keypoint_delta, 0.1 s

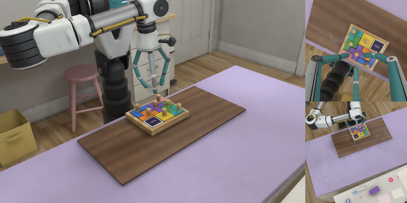R -12 466 899, 8 100 5, -81 9 -58, 46, tips 0 -30 199, 25 15 200, -26 15 199. Camera 590, -2 51 86, 100 4 0

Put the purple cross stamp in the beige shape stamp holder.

R456481478565458535567502535t500499501i502501500m499500500
